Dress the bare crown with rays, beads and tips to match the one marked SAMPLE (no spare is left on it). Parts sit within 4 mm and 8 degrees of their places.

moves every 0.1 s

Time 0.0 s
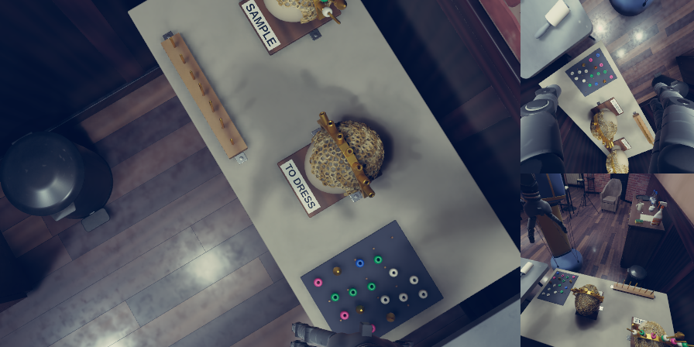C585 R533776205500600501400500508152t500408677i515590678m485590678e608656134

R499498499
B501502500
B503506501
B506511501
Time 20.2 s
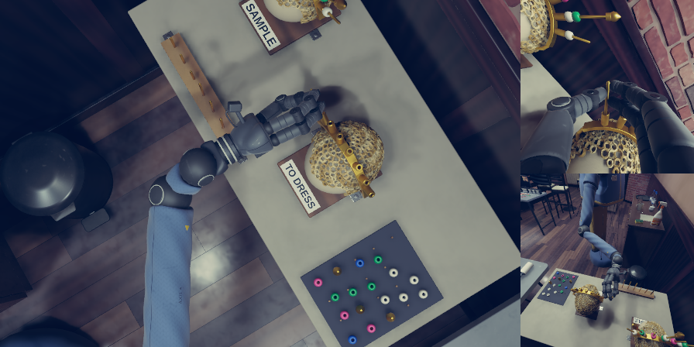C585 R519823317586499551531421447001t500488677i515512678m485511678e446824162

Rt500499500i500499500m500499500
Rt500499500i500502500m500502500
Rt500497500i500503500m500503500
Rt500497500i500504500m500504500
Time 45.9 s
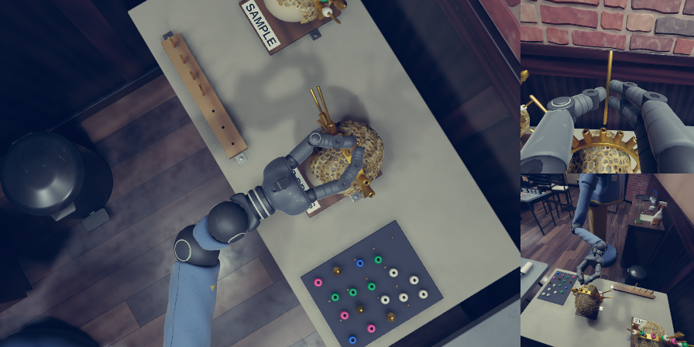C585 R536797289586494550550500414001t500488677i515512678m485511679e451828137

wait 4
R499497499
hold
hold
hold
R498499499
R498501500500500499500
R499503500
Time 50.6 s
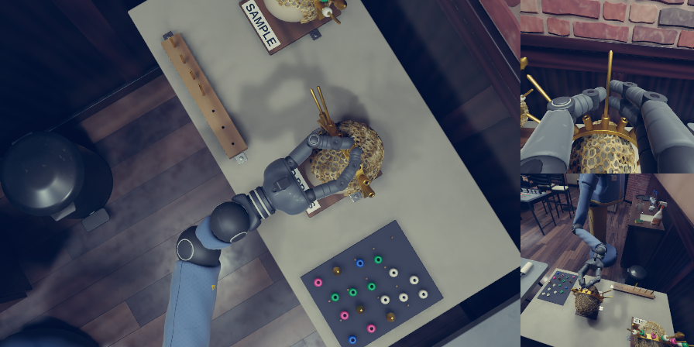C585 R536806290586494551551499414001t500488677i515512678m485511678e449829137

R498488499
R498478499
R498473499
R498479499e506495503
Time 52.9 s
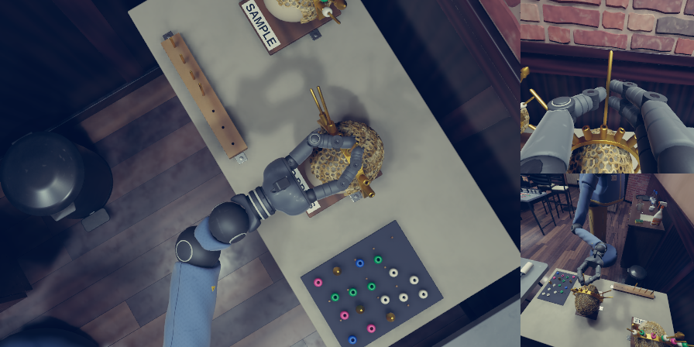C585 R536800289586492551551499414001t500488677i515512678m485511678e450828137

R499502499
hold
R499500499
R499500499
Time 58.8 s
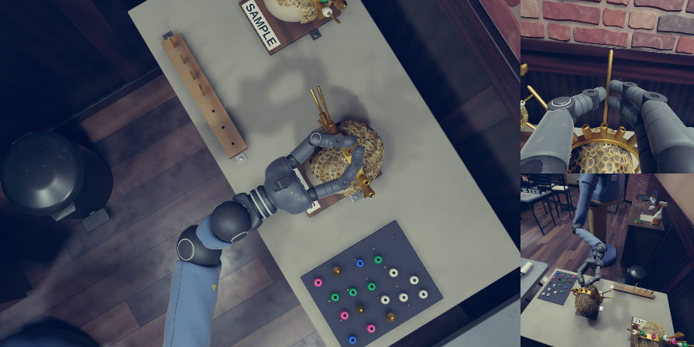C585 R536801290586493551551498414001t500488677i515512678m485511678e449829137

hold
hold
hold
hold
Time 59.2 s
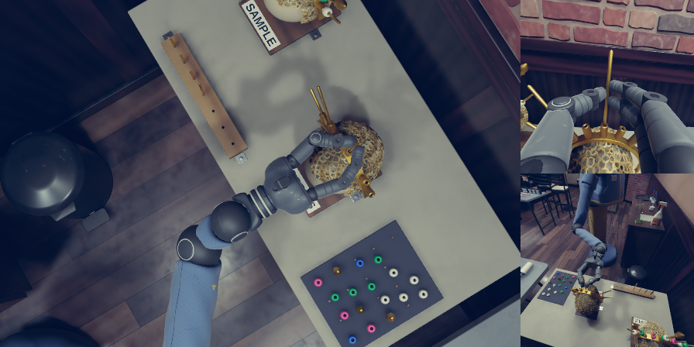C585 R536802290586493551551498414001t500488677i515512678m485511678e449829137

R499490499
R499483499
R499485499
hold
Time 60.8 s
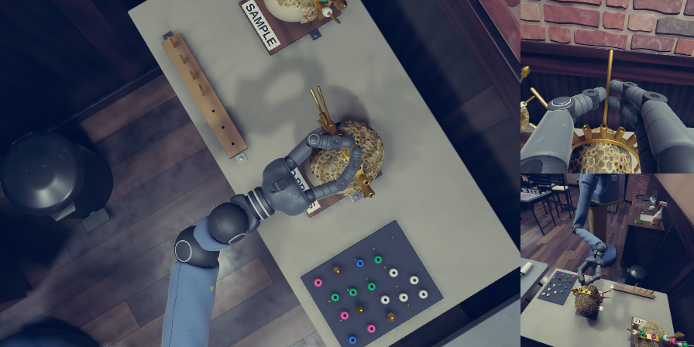C585 R535801289586492551551498414001t500488677i515512678m485511678e448829137

R499502499
hold
R499500499
hold
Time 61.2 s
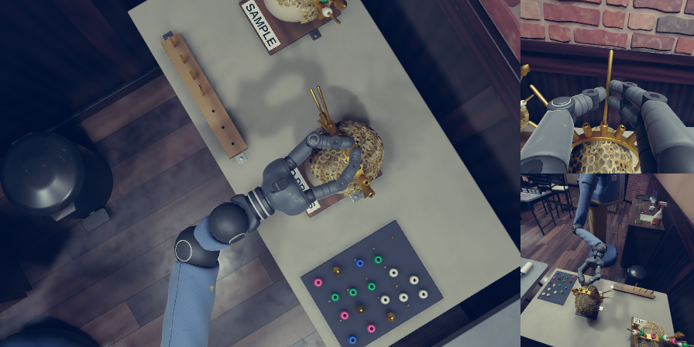C585 R535802289586492551551498414001t500488677i515512678m485511678e448830137

R499500499
hold
R499500498e503498501
R499500498
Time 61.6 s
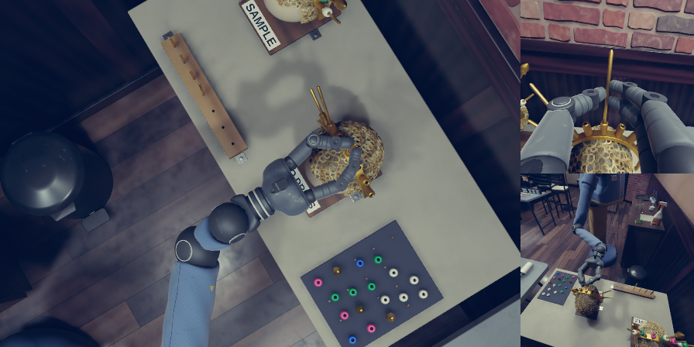C585 R536802289586492551551498414001t500488677i515512678m485511678e448830137

R499502499
R498503499
R498504499
R498503499
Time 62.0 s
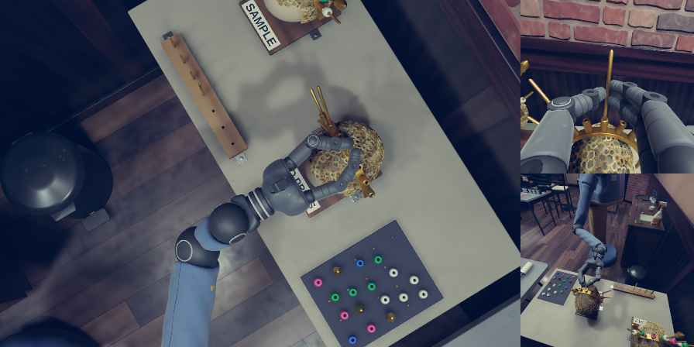C585 R535805289586492551551499414001t500488677i515512678m485511678e448830136

R499504499
R499498499
hold
hold
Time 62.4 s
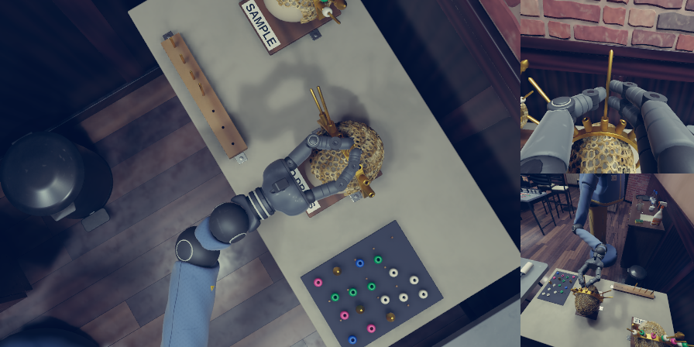C585 R536805289586492551551498414001t500488677i515512678m485511678e447830137

hold
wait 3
R498499498
R498501498
R498504498
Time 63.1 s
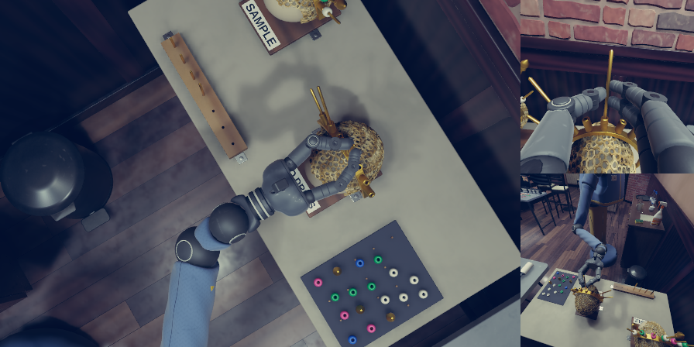C585 R535805289586492551551499414001t500487677i515512678m485511678e447830136

R498506498
R499497499
hold
hold
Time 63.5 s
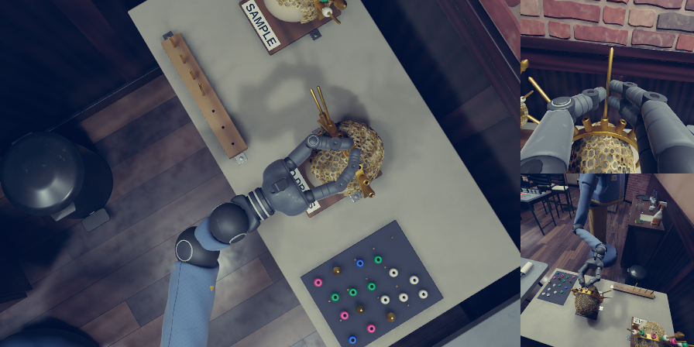C585 R535805289586492551551498414001t500488677i515512678m485511678e447830137

hold
hold
hold
R499489499
R499481499
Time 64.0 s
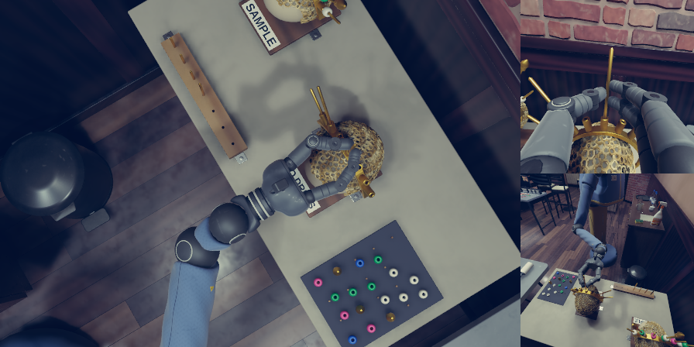C585 R535804289586492551551498414001t500488677i515512678m485511678e447830137

R499479499
R499484499e505496504
R499489499e504497503
Re502498502
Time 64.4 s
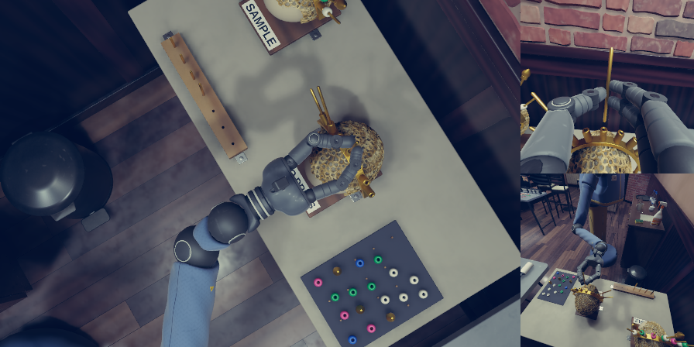C585 R535798289586492551551498414001t500488677i515512678m485511678e449829137

hold
hold
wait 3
R499499499500500501500
R500501500499500502500
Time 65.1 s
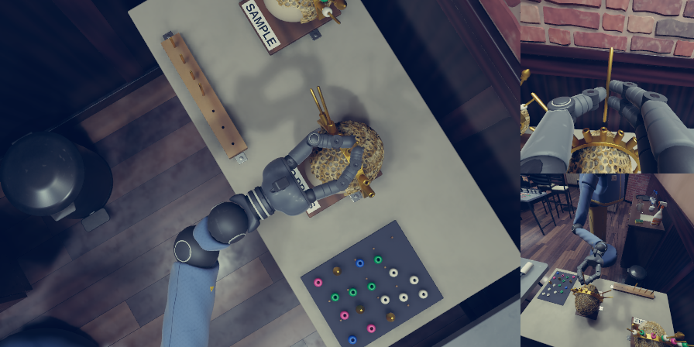C585 R535798289586493551551499414001t500488677i515512678m485511678e448829137

R501502501498500502500
R502502501498500502500
R502502500499500502500
R501503500499500502500
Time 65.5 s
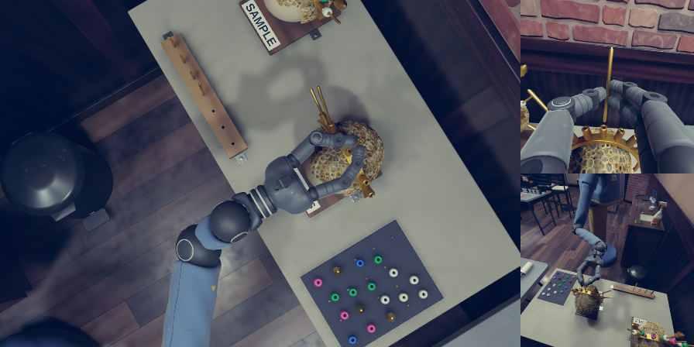C585 R537800290586496551551498414001t500488677i515512678m485511678e448829138

R500503500
R499503499
hold
R499500499
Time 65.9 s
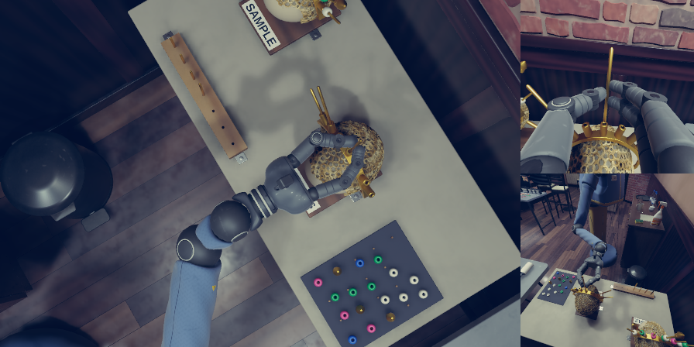C585 R537802290586497551551498414001t500488677i515512678m485511678e448829138

R499499499
R499500499
R499500499
R499501499
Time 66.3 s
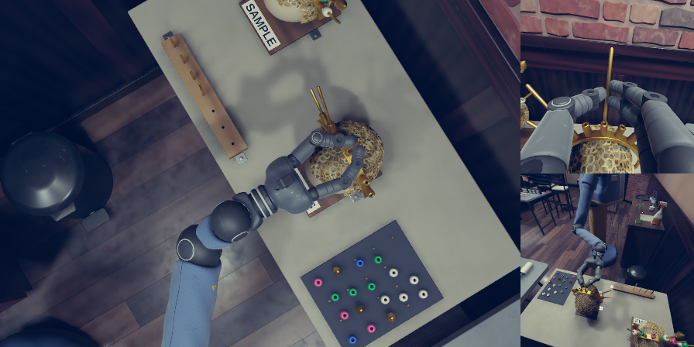C585 R537802290586497551551498414001t500488677i515512678m485511678e448830138

hold
R499498499
hold
hold
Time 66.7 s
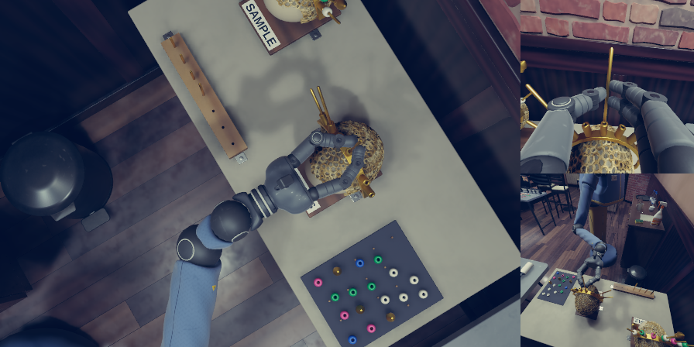C585 R537802290586497551551498414001t500488677i515512678m485511678e448830138

hold
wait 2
R499491499
R499485499
R499486499
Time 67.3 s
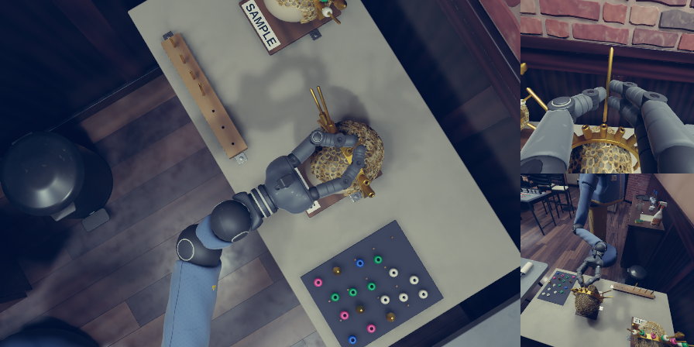C585 R537800290586497551551498414001t500488677i515512678m485511678e448829139

hold
hold
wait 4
R498499498
R498501498500500501500
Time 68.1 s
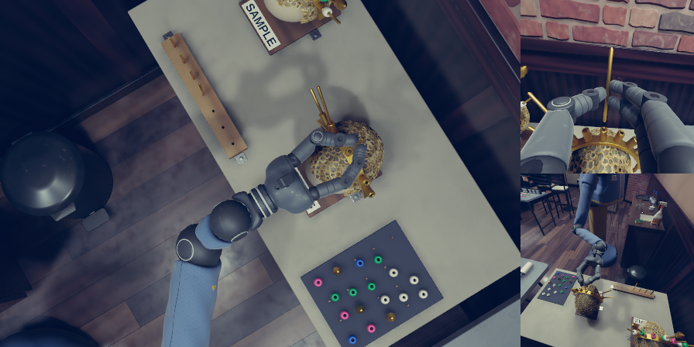C585 R537799290586497551551498414001t500488677i515512678m485511678e448829139

R497503498
R497503498
R498503498
R499503498
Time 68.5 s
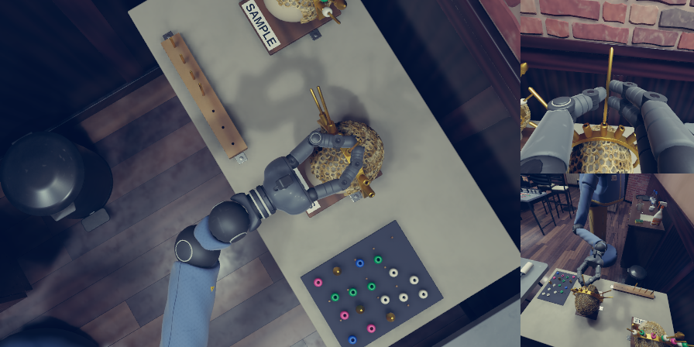C585 R536801289586498551551499414001t500488677i515512678m485511678e447830138

R499502499
hold
R499499499
hold
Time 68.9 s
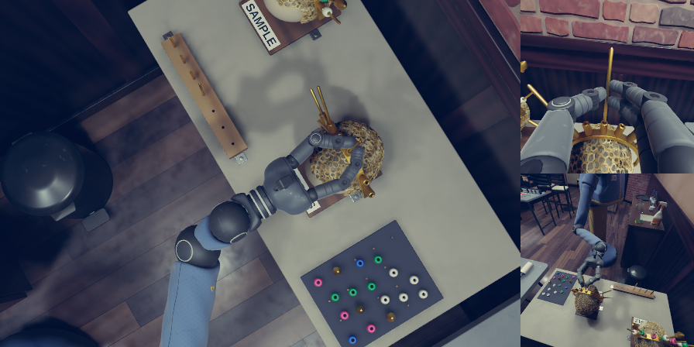C585 R536802289586498551551499414001t500488677i515512678m485511678e447830138

R498500499
R498500499
R499500499
R499500499
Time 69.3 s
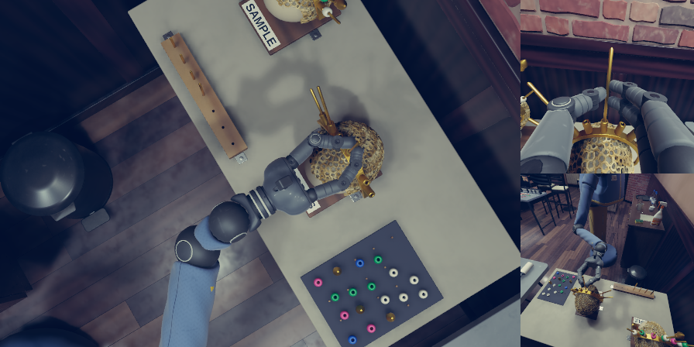C585 R536803289586498551551499414001t500488677i515512678m485511678e446830138

R499501499e502498501
R499503499e502499501
R499504499e500500501
R499505499e499501502
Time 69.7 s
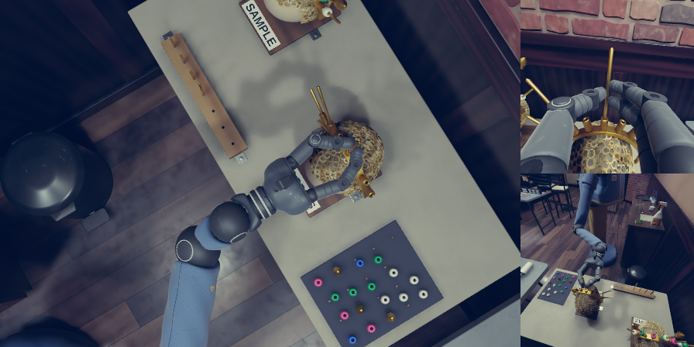C585 R536805289586498551551499414001t500488677i515512678m485511678e446831138

R499504499e499500502
R499504499
R499503499
R499503499
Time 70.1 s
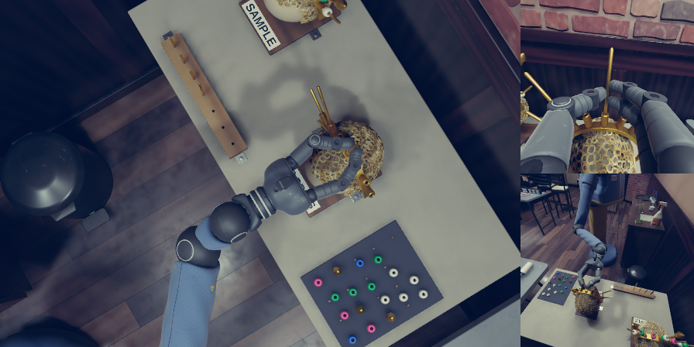C585 R536807290586498551551499414001t500488677i515512678m485511678e446831137

R498502499
R498501499
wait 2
Rt500505498i500496498m500496498
Rt500501500i500499500m500499500
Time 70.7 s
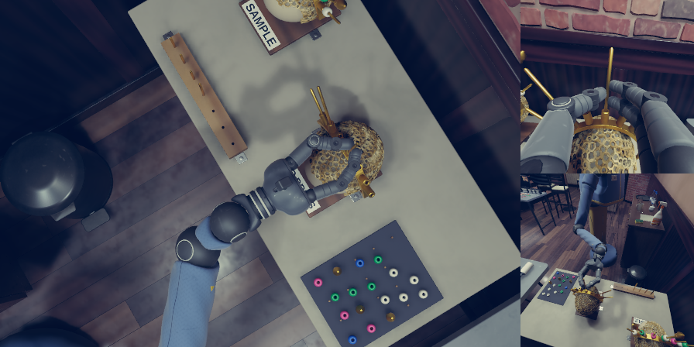C585 R536809290586498551551499414001t500487677i515512678m485511678e445831137

Rt500499500i500501500m500501500
Rt500498500i500502500m500502500
Rt500497500i500504500m500504500
Rt500494500i500505500m500505500
